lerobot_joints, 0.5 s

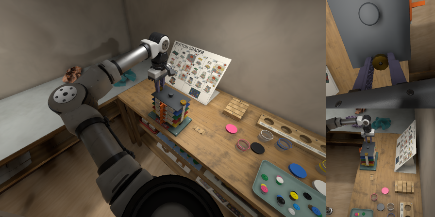R joints -60 100 81 93 79 98 86, 761 118 186, 0 0 -100, -86 50 0, 27. Torso joints 602. Base. Head 10 47. Camera 248 13 593, 67 11 -73, 17 -99 0
{"j1.pos": -59.9, "j2.pos": 100.3, "j3.pos": 81.3, "j4.pos": 92.5, "j5.pos": 79.4, "j6.pos": 98.1, "j7.pos": 86.0, "grip.pos": 24, "t1.pos": 602.4, "forward.pos": 0.0, "left.pos": 0.0, "turn_left.pos": 0.0, "pan.pos": 9.7, "tilt.pos": 47.1}

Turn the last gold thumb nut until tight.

{"j1.pos": -59.7, "j2.pos": 99.2, "j3.pos": 80.3, "j4.pos": 92.6, "j5.pos": 80.3, "j6.pos": 99.1, "j7.pos": 107.8, "grip.pos": 15, "t1.pos": 602.5, "forward.pos": 0.0, "left.pos": 0.0, "turn_left.pos": 0.0, "pan.pos": 9.8, "tilt.pos": 47.0}
